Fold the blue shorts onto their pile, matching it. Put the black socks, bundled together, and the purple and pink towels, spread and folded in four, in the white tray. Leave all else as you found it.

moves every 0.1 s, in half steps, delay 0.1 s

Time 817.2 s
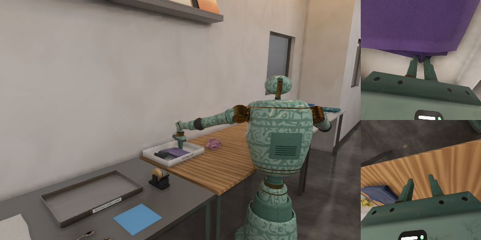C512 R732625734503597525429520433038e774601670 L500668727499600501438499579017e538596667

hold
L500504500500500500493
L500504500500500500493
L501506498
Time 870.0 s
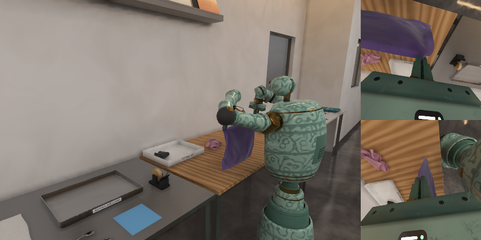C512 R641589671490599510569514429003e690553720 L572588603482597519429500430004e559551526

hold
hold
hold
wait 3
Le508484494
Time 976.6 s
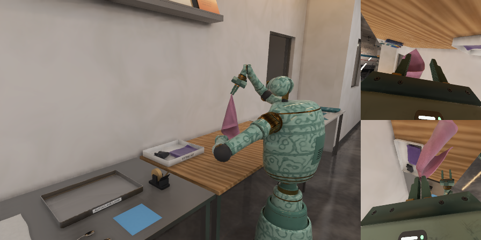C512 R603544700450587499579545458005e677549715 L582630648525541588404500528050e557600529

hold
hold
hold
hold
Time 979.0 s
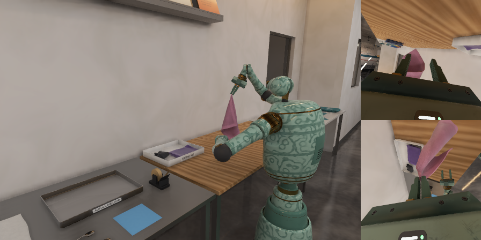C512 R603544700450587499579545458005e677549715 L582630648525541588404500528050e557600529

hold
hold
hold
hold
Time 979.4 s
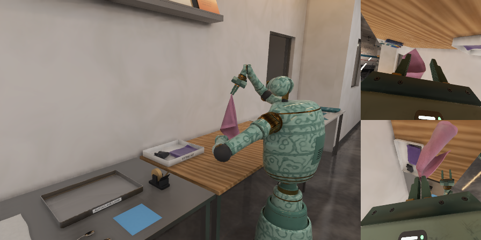C512 R603544700450587499579545458005e677549715 L582630648525541588404500528050e557600529

hold
hold
hold
hold
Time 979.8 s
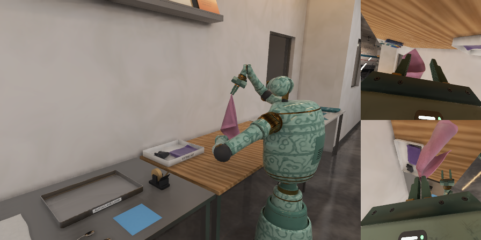C512 R603544700450587499579545458005e677549715 L582630648525541588404500528050e557600529

hold
hold
hold
hold
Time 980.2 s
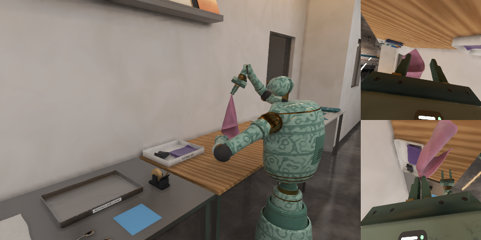C512 R603544700450587499579545458005e677549715 L582630648525541588404500528050e557600529

hold
hold
R503500499 L500498500
R503500499498504499500 L501494503
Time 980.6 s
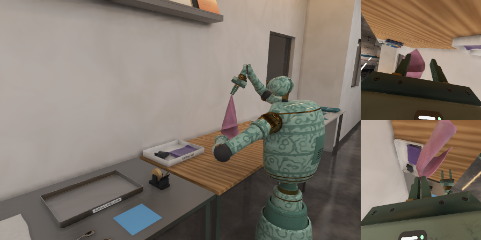C512 R603544700450587499579545458005e677549715 L582630648525541588404500528050e557600529

R502502501496512501500 L503488503
R504502501493518502500 L504482506503498499500
R504504499489524500500 L506480508503496499500
R504504499490526499500 L505480510502496501500
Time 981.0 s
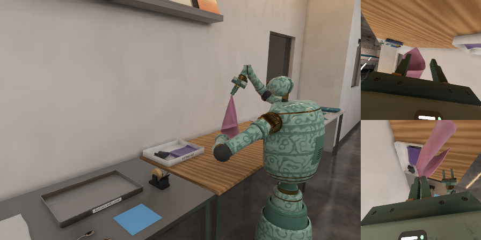C512 R603545700450587501574543448005e679548716 L582627650525540588404500527050e557601530

R504504501490526499500 L505478510502494501500
R504504501489526500500 L505478510503494499500
R506504500489526500500 L505478510503496499497
R506504500489526500500 L507478511503496499500
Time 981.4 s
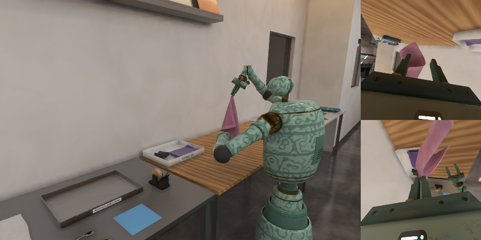C512 R604546700451587504561538431005e681546716 L583623652521539590403500523050e557603532

R504504499487526500500 L507480511502496501500
R504504501487526500500 L505482510502496501500
R504504501489526500500 L505480510503496499500
R504504499490526499500 L507482511503496499500
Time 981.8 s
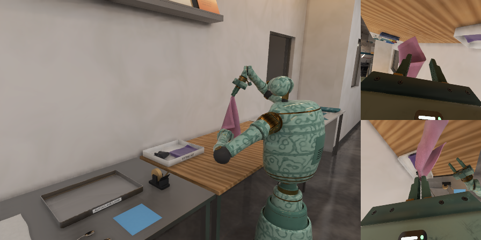C512 R605547701452587506546531417005e684544716 L584619654519537591402500520047e557606535

R504504499490526499500 L507482511502496501500
R506504500489526500500 L507484511502494501500
R506506502489526500495 L506484513503494499500
R504504501489526500500 L506482513503496499500
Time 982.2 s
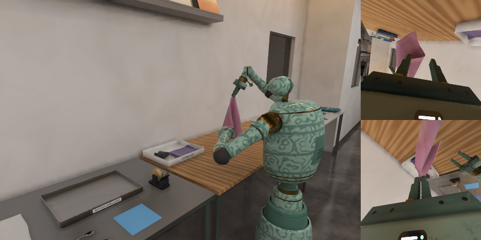C512 R605548701454588508528523407005e686542716 L586615657515536592401500516047e558609539

R504504499491526501500 L507482511502496501497
R504504499491526501500e504496499 L509484512502496501500
R504504501489526500500 L508486513502496501500
R504504501489526500500 L508486513503496499500
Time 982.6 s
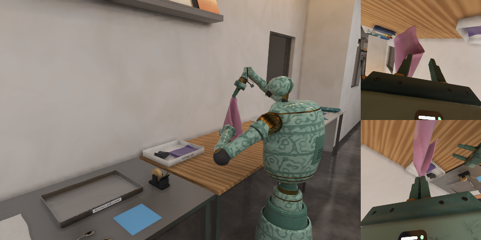C512 R606550701455589511508516402003e687541716 L587611660513534593401500513044e558612543

R506504500489526502500 L508486513503494499500
R506506500489526502500 L508486513502494501500
R504504499489528500500 L508486513502496501500
R504504501491526501500 L508486513502496501500
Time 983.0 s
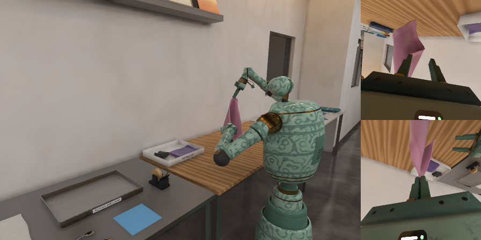C512 R607551701457589512488507401003e689539715 L589609663509533594400500509044e560615549

R504504499491526501500 L510488514502496501500
R504504499489526500500 L510488514503496499500
R504504501489526500500 L510488514503496499500
R504504501491520501500 L507492511502496501500
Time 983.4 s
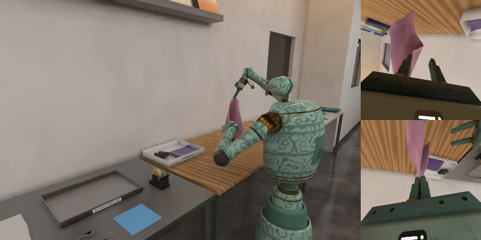C512 R608552702459590514468500405003e690537715 L591606667506531595400500506044e561618554

R503502499496514501500 L504494506
R503500499498508499500 L503496503
L502498501
hold
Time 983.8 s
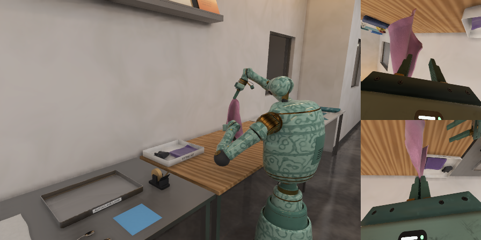C512 R608553702460591515459497409003e691536714 L592605668505531595400500505044e561619556

hold
hold
hold
hold
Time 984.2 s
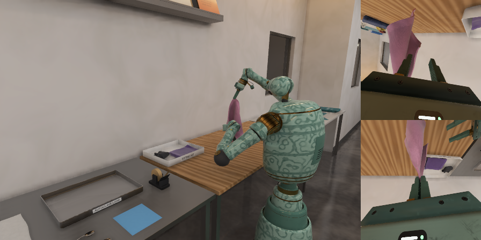C512 R608553702461591515459497409003e691536714 L592605668505531595400500505044e561619556

hold
hold
hold
hold
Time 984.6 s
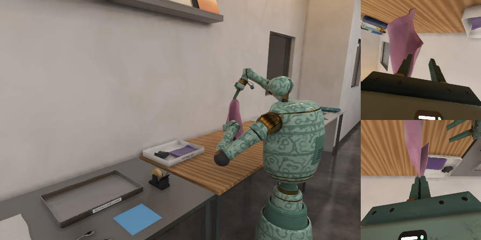C512 R608553702461591515459497409003e691536714 L592605668505531595400500505044e561619556

hold
hold
hold
hold
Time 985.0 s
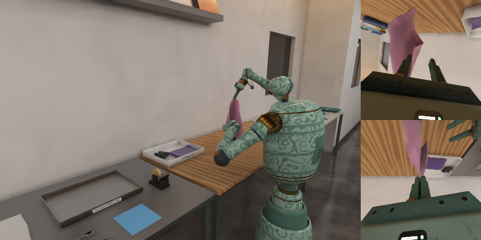C512 R608553702461591515459497409003e691536714 L592605668505531595400500505044e561619556

hold
hold
hold
hold
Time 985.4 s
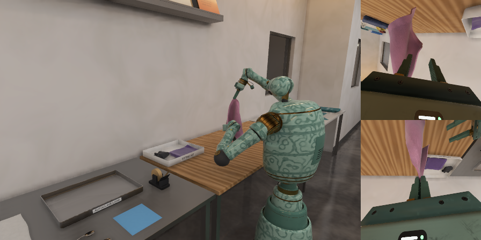C512 R608553702461591515459497409003e691536714 L592605668505531595400500505044e561619556

hold
hold
hold
hold
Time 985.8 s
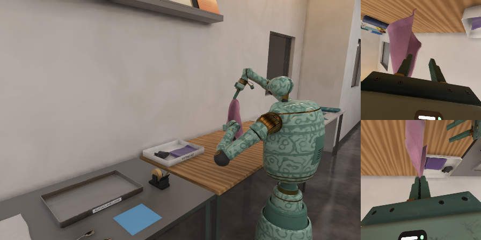C512 R608553702461591515459497409003e691536714 L592605668505531595400500505044e561619556

hold
hold
hold
hold
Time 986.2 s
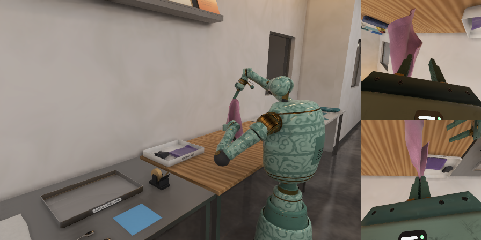C512 R608553702461591515459497409003e691536714 L592605668505531595400500505044e561619556

hold
hold
hold
L502500501500498500497
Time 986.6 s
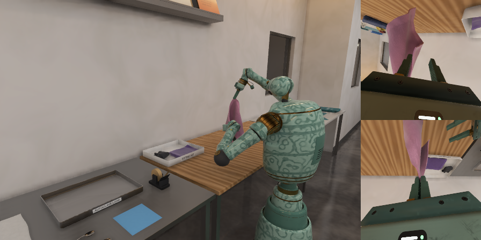C512 R608553702461591515459497409003e691536714 L592605668505531595400500505044e561619556

L504500508
L507498517500498500500
L510500527500496500500
L513502536500494500500
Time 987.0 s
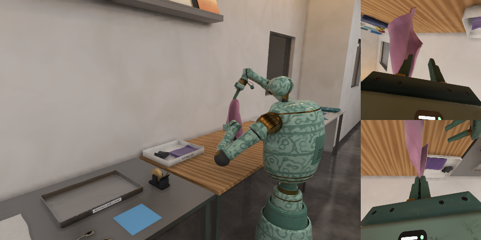C512 R608553702461591515459497409003e691536714 L592605671503531595400500503041e563621561

L512504538500494500500
L510504537500494500500
L508504539500494500500
L506506538500496500497
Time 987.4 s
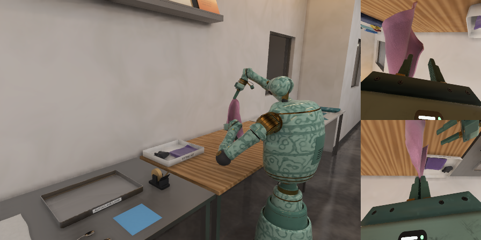C512 R608553702461591515459497409003e691536714 L595606680499531595400500499041e568624572

L504508537
L502508537502498501500
L502510537
L501512534500500500500
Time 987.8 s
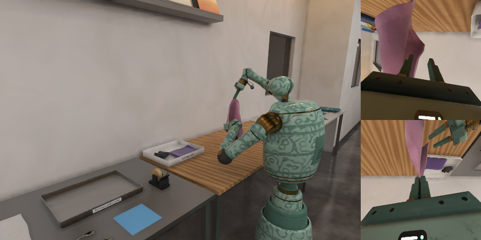C512 R608553702461591515459497409003e691536714 L595608688497531595400500497038e571625578

L499510527
L500506519
L499502508
hold
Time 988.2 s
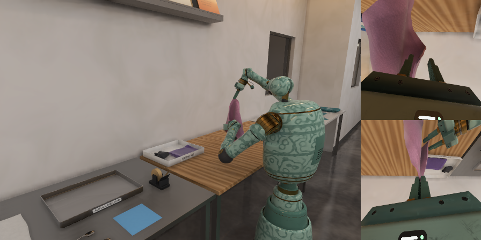C512 R608553702461591515459497409003e691536714 L595610694497531595400500497038e572625582

hold
hold
hold
hold
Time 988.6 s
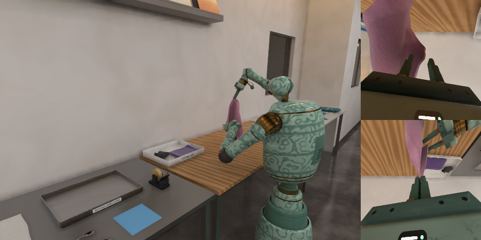C512 R608553702461591515459497409003e691536714 L595610694497531595400500497038e572625582

hold
hold
L500500500500500500486
hold
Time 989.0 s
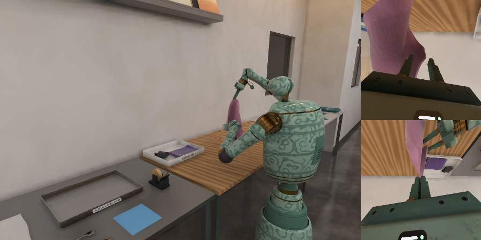C512 R608553702461591515459497409003e691536714 L595610694497531595400500497038e572625581

hold
hold
L501498498500500500487
hold
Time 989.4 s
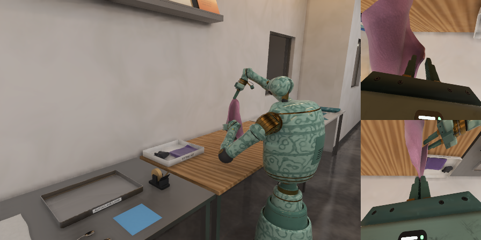C512 R608553702461591515459497409003e691536714 L595611694497531595400500497012e572625581

hold
L500498500500500500495
L500498500500500500495
hold
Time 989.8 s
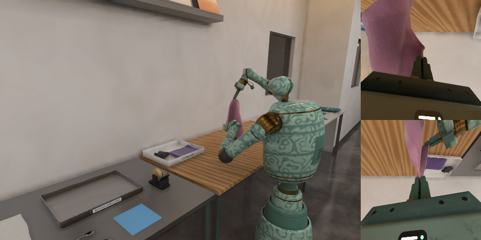C512 R608553702461591515459497409003e691536714 L595610694497531595400500497004e572625582

hold
hold
hold
hold
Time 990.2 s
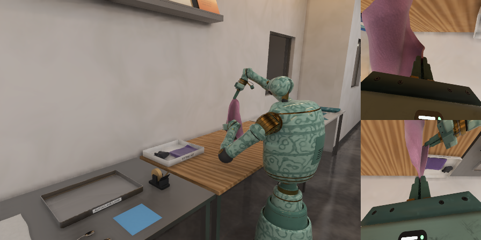C512 R608553702461591515459497409003e691536714 L595610694497531595400500497004e572625582

hold
hold
hold
hold
hold
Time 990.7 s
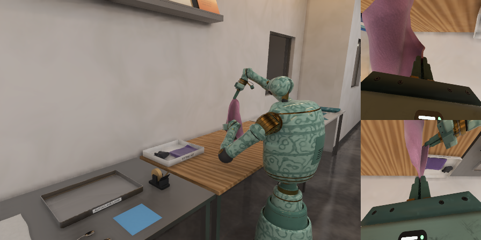C512 R608553702461591515459497409003e691536714 L595610694497531595400500497004e572625582

hold
hold
hold
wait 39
R501498498500496500500 L497494490497502503500
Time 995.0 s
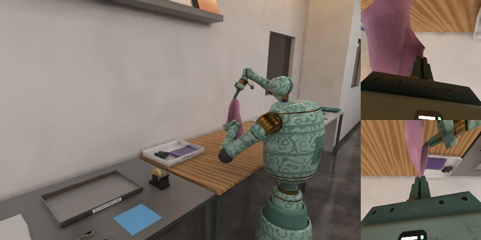C512 R608553702461591515459497409003e691536714 L595610694497531595400500497004e572625582

R501500496500488500500 L493488478492506506500
R503502497500482500500 L486482467485508505500
R504502495503478499500 L482478460483510507500
R506504494503476499500 L483478458480512510500
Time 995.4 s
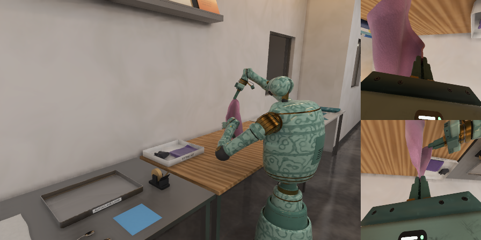C512 R609553701459591510472498404003e691538716 L592607688501540592400496503004e564618579

R507506492501476498500 L484478456480512510500
R509508493501474498500 L486480457480512510500
R508508490503474499500e501522509 L487482457480512510500
R508508488503474499500e497522508 L489482458478512509500
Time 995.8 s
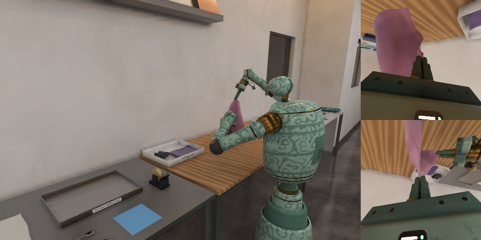C512 R610555699459591503490499400003e691542717 L589602678505553584401489513004e555606575

R510510489501476498500 L491484461478512509500
R513512488501478498500 L492486461480512510500
R514514486501478498500 L493486459480512510500
R515516482501478498500 L493486459480512510500
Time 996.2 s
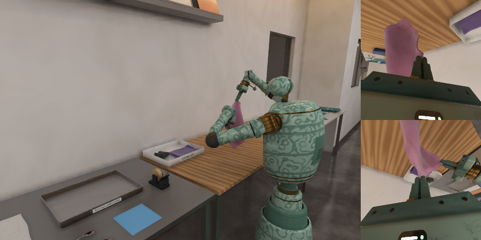C512 R612558697460591497508500400003e692546719 L587599669508567574404485524004e550595573

R517520481500478500500 L493488459480512510500
R520522479500478500500 L497490461478512509500
R520522479501476498500 L499490461478512509500
R521524478503476499500 L499488460480512510500
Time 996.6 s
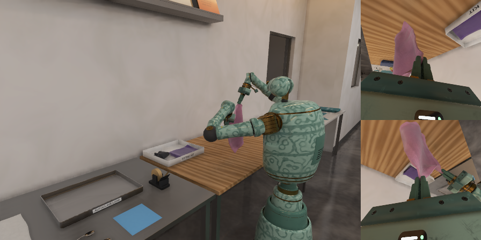C512 R616563693461592491525501403003e694550721 L586597660509578562408483535004e547584571

R523526476503478499500 L499488460480512510500
R523526476501478498500 L503488461480512510500
R523526476501478498500 L508490460480512510500
R526528475503480499500 L510490459480512510500
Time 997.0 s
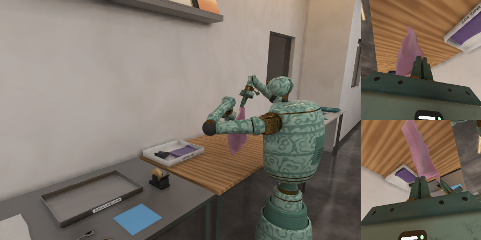C512 R621569687464592486541502409003e697555722 L586594652508587549413482546004e545575570

R527530471503480499500 L510488459480514508500
R528532469503478499500 L513488456480514508500
R528534469503480497500 L518490455480512510500
R531538466503480497500e505528504 L520488456480512510500
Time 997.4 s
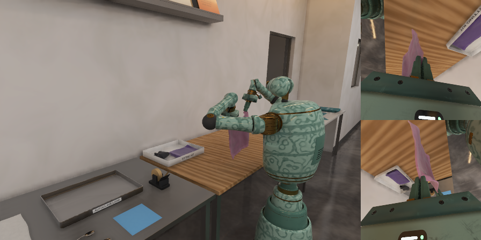C512 R627576681467593483554504416003e700560723 L589592642506594534419484557004e545566569

R532540464503478499500 L520488454478514509500
R532542463503478499500 L523490453480514510500
R532540463503480497500 L524490456480512508500
R528532469503484499500 L521492465485510507500
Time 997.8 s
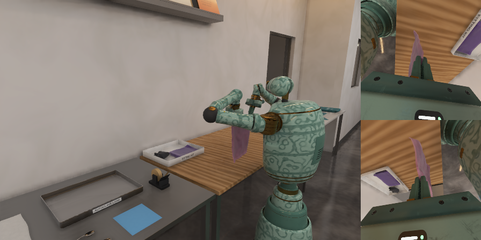C512 R634586673471594480567505426003e701566724 L594590632502598519426488567004e547556570

R520522479503490499500 L515494476490506505500
R510512491501494498500 L508496488493504502500
L501498496
hold
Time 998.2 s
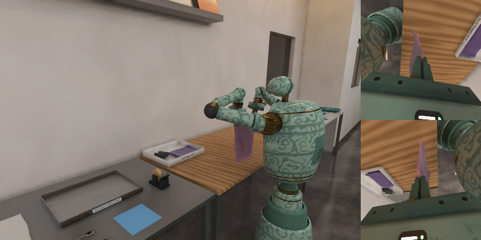C512 R637589670472594479571505429003e702568724 L596589629500599514429490570004e547552571

hold
R503498499
hold
hold
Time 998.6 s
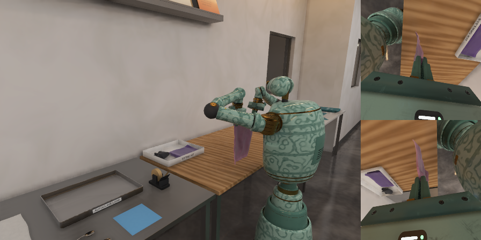C512 R637589670472594479571505429003e702568724 L596589629500599514429490570004e547552571

hold
hold
hold
hold
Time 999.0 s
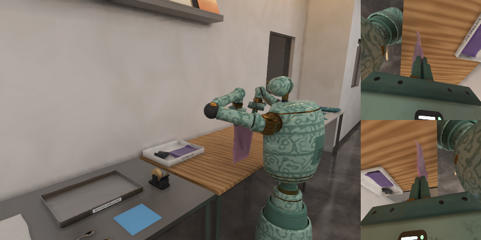C512 R637589670472594479571505429003e702568724 L596589629500599514429490570004e547552571

hold
hold
hold
hold
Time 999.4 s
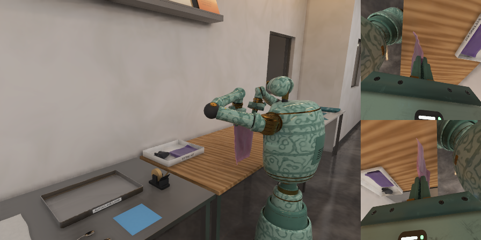C512 R637589670472594479571505429003e702568724 L596589629500599514429490570004e547552571

hold
hold
hold
hold
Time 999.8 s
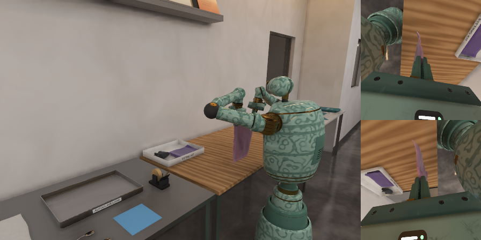C512 R637589670472594479571505429003e702568724 L596589629500599514429490570004e547552571

hold
hold
hold
hold
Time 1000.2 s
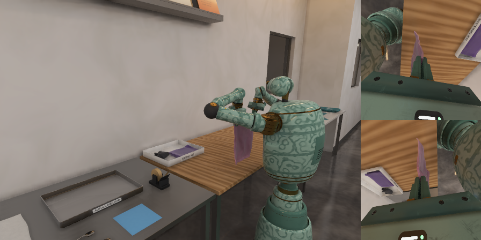C512 R637589670472594479571505429003e702568724 L596589629500599514429490570004e547552571

hold
hold
hold
hold
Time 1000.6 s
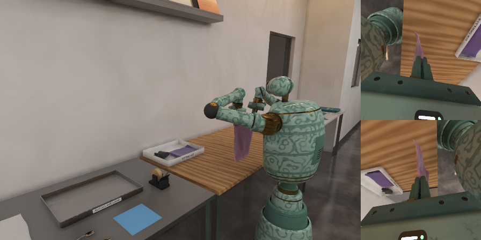C512 R637589670472594479571505429003e702568724 L596589629500599514429490570004e547552571

hold
hold
hold
hold
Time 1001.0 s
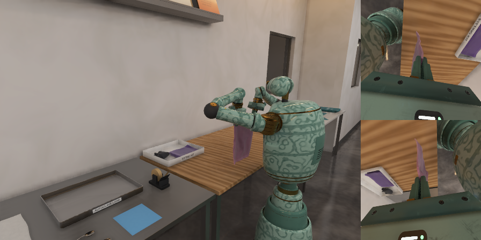C512 R637589670472594479571505429003e702568724 L596589629500599514429490570004e547552571

hold
hold
hold
hold
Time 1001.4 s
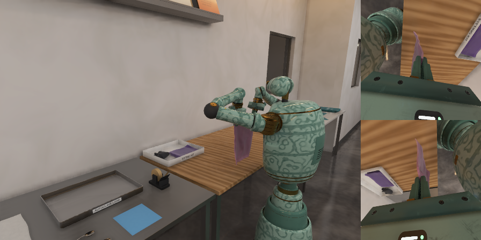C512 R637589670472594479571505429003e702568724 L596589629500599514429490570004e547552571

hold
hold
hold
hold
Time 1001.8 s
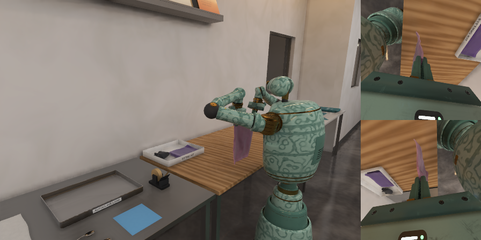C512 R637589670472594479571505429003e702568724 L596589629500599514429490570004e547552571

hold
hold
hold
hold
